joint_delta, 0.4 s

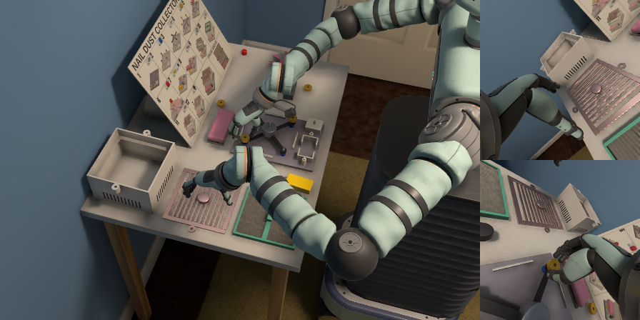R joints 66 22 -63 85 56 -71 60, 535 56 53, 2 0 -100, 81 58 1, 25, tips 13 21 104, 21 58 105, 5 59 105. L joints 49 74 -47 106 70 -67 67, 550 319 121, 0 0 -100, -100 3 0, 81, tips 13 10 103, 18 -89 104, 3 -90 105. Torso joints 223. Base. Camera 287 992 1166, 17 -60 -78, -96 -28 1

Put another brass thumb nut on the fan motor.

R508505506512515483506509t500495500i499505500m501504500 B500500500
